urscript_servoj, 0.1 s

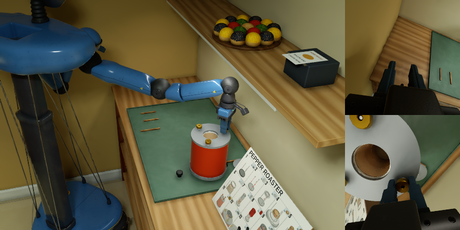R joints 81 72 38 1 -110 -168, 187 -875 235, 1 0 -100, 100 -5 1, 26. L joints -7 22 143 32 -111 0, 502 53 314, 61 -58 -54, -62 -78 13, 28. Torso joints 656. Base. Camera -1067 -1267 1156, 74 39 -55, 47 -88 1
servoj([1.4134, 1.2575, 0.6684, 0.0096, -1.9219, -2.9300]) # right
rq_move(185) # right
servoj([-0.1189, 0.3882, 2.4967, 0.5662, -1.9349, -0.0037]) # left
rq_move(179) # left
set_torso([0.656])
set_base([0.000, 0.000, 0.0000])

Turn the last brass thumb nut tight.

servoj([1.4142, 1.2546, 0.6735, 0.0079, -1.9219, -2.6261]) # right
rq_move(218) # right
servoj([-0.1196, 0.3884, 2.4978, 0.5657, -1.9359, -0.0030]) # left
